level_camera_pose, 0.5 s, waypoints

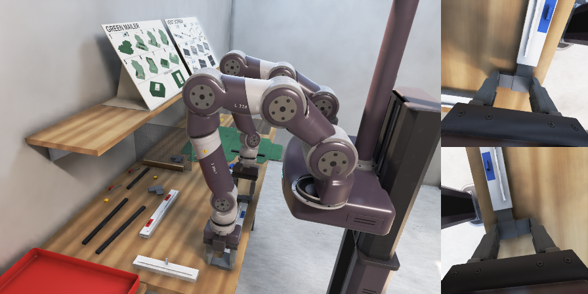R 113 663 939, -7 96 -27, -97 0 26, 56. L 29 663 618, 1 100 0, 97 -1 -25, 56. Base. Camera 681, 2 44 90, 100 -4 0
R528666485493596473403500526056 L507666404501600500597499475056 B500500500

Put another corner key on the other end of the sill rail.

R527665481493597475403500526046 L508666408501600499597499475046
